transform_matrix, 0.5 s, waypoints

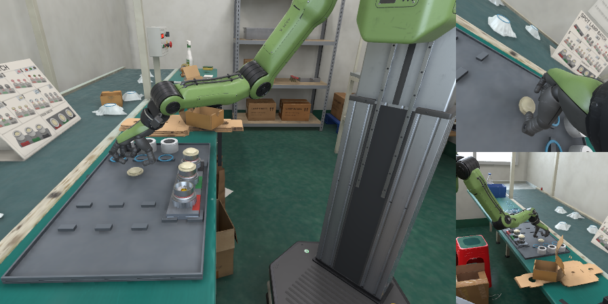R 531 -445 791, 0 -1 -100, 67 -75 1, 31, tips 16 15 108, 16 78 108, 6 44 74, -10 40 66. Base. Camera 790 221 1150, -62 -66 -43, -74 68 1
matrix: 0.745 0.667 0.001 0.531 0.667 -0.745 -0.013 -0.445 -0.008 0.011 -1.000 0.791; gripper: 0.031; thumb: 0.016 0.015 0.108; index: 0.016 0.078 0.108; middle: 0.006 0.044 0.074; ring: -0.010 0.040 0.066
base: 0.000 0.000 0.000

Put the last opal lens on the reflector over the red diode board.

matrix: 0.746 0.666 0.004 0.531 0.666 -0.746 0.001 -0.446 0.003 0.002 -1.000 0.772; gripper: 0.032; index: 0.016 0.076 0.108
